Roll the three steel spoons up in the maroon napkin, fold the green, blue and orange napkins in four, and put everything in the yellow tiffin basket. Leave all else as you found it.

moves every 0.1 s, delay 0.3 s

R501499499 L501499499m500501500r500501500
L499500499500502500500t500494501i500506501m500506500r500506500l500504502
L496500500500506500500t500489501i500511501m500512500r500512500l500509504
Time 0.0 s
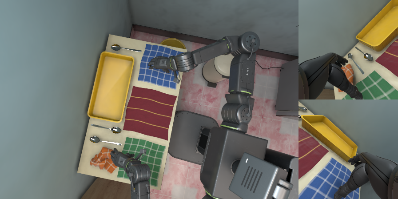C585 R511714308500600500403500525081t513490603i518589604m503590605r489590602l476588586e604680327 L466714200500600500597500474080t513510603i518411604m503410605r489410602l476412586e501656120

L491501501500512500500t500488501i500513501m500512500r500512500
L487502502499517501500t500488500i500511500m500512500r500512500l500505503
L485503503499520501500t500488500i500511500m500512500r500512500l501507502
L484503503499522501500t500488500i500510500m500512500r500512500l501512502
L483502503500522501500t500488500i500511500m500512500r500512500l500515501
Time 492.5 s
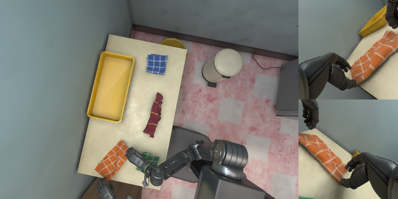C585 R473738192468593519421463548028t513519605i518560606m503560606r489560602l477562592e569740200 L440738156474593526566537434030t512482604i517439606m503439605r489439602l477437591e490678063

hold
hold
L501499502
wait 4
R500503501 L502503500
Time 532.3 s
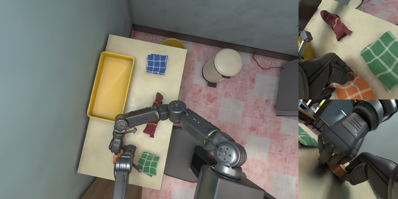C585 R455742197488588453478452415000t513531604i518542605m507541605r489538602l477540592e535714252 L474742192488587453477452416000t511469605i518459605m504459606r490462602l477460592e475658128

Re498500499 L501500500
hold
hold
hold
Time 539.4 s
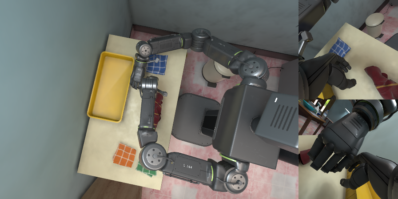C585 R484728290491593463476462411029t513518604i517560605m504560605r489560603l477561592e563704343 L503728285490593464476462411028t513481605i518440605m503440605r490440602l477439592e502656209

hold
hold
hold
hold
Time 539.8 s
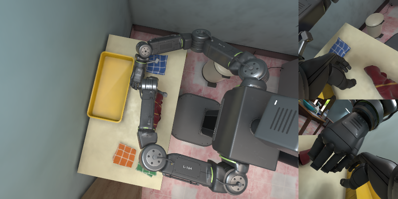C585 R484728290491593464476463410029t513518604i517560605m504560605r489560603l477561592e563704343 L503728285490593464476463411028t513481605i518440605m503440605r490440602l477439592e502656209

R502498499501503500500t500495500i500505500m500506500r500506500l500506500 L500498491501496500500t500506500i500494500m500495500r500494500l500494500
R503496500502507499500t500489500i500511500m500511500r500511500l500511500 L500497483502492500500t500511500i500489500m500489500r500489500l500488500
R504494501504512499500t500485500i500516500m500515500r500515500l500513500 L499495471504486499500t500516500i500484500m500484500r500485500l500487500
R506493501505515499500t500484500i500516500m500515500r500514500l500512498 L499494462506482499500t500516500i500485500m500484500r500486500l500488498
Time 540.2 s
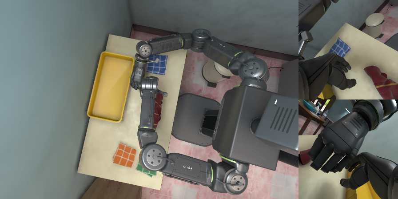C585 R484728290491593464476463410029t513518604i517560605m504560605r489560603l477562592e563704343 L503728285490593464476463410028t513481605i518440605m503440605r490440603l477438592e502656209

R507493500506517498500r500511499 L498493457507479499500i500490500r500490499
R508494498506518498500l500505498 L499493456507478500500l500495498e499486449
R510495495506518497500m500502500 L499495458506478500500e502486453
R512495492505518497500l500502499 L499496460506478500500r500499500e504488455
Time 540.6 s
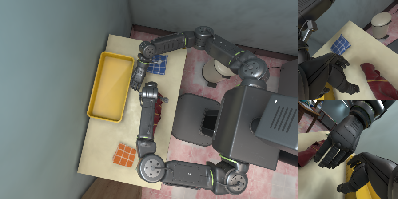C585 R485727291488594469464467413064t513502605i518578606m504577605r489577603l477578591e566703345 L503727276496594467490467406064t513498605i518422605m503422605r490423603l477422591e501654200

R514496488505518497500 L499497462506478500500e506492457
R515497485505518497500 L499498463506478501500e507495458
R517499482504518496500 L500499464506478501500e508499459
R518499480504518496500 L500500465505478502500e509501461
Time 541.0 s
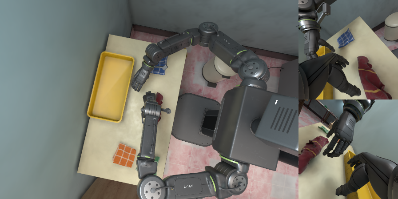C585 R488726290486597478446474420070t513498605i518581606m504580605r489581602l476581589e571701350 L502725263503597475514474404070t513502605i518420605m503419605r490419602l477419589e501650184

R519500479504518496500 L501500466505477502500e510504462
R519500478504518496500 L501501468505477503500
R518501479503518496500 L501502470505477503500
R518502479503518495500 L501503473505478503500
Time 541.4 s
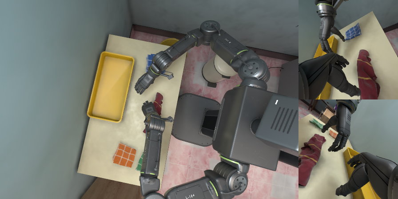C585 R493725284486598486430480432070t513498605i518581606m504580605r489581602l476581589e573701351 L502725252507598482537481409070t513502605i518420605m503419605r490419602l477418589e503648170

R517504479503518495500 L500503475505478503500
R517504480503519495500e486508486 L500504478504478504500
R516505480502519495500e483503488 L500505480504477504500
R516505481502519495500e480496490 L501506483503477504500
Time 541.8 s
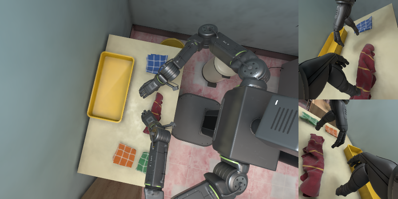C585 R499726278489599493416487447070t513498605i518581606m504581605r489581602l476581589e572704349 L502726242507599490560488421070t513502605i518420605m503419605r490419602l477418589e507652158

R516506481502518495500e473481495 L501507485503477504500
R516506481501518495500e464460500 L501507488502478504500
R515506484501516495500e459444501 L501507489502480504500
R513506487501515495500e460441499 L501507491501482503500
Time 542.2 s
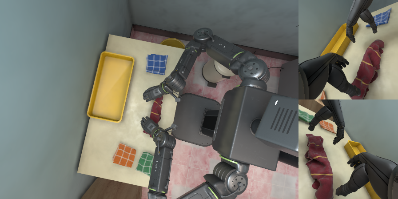C585 R504728271493600497406493465070t513498605i518581606m504581605r489581602l476581589e567706344 L502728236505600496579494438070t513502605i518420605m503419605r490419602l477418589e509656152

R510505490501512496500e466448495 L501505493501486503500
R508504493501509497500e475460494 L501504495501489502500
R505502496500506498500e485474496
hold
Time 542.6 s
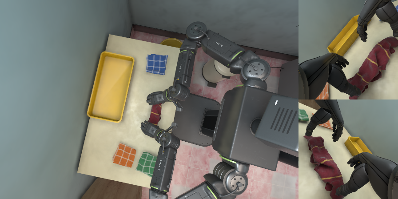C585 R509730266498600500402498483070t513498605i518581606m504581605r489581602l476581589e555692344 L502730232501600499591498458070t513502605i518420605m503419605r490419602l477418589e509661152

hold
hold
hold
R501499500
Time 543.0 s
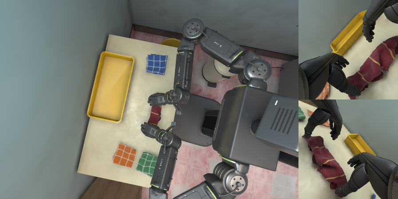C585 R510731265500600500401500489070t513498605i518581606m504581605r489582602l476581589e549682342 L502731231500600500593500464070t513502605i518420605m503419605r490419602l477418589e509662152

hold
hold
R501499501
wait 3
R501507500e499497501 L502506501
R501513500e497494499 L502513501
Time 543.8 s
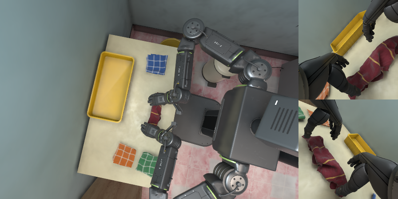C585 R510731265500600500401500489070t513498605i518581606m504581605r489582602l476581589e549681342 L501731232500600500593500464070t513502605i518420605m503419605r490419602l477418589e509662152

R501519500e495492497 L502519501
R501520500e494491496 L501521500
R502521500e494492496 L501521500
R501521500e494493496 L501521500
R501521500e495498495 L501521500
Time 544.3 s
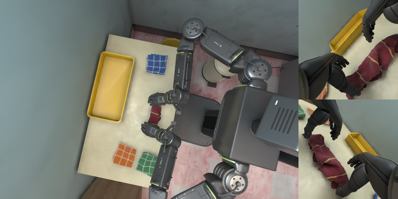C585 R510734265500600500401500489070t513498605i518581606m504581605r489581602l476581589e548680342 L502734232500600500593500464070t513502605i518420605m503419605r490419602l477418589e508664153

R501520500 L501520500
R501514501 L501514500
hold
hold
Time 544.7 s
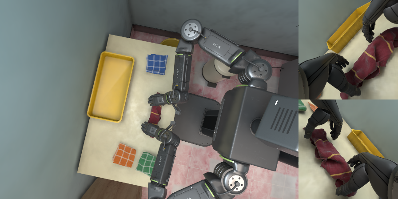C585 R510741265500600500401500489070t513498605i518581606m504581605r489582602l476581589e546678340 L502741232500600500593500464070t513502605i518420605m503419605r490419602l477418589e508668155

hold
L501500500
hold
Rt500505500i500496500m500495500r500494500l500488503 Lt500495500i500505500m500505500r500506500l500504502
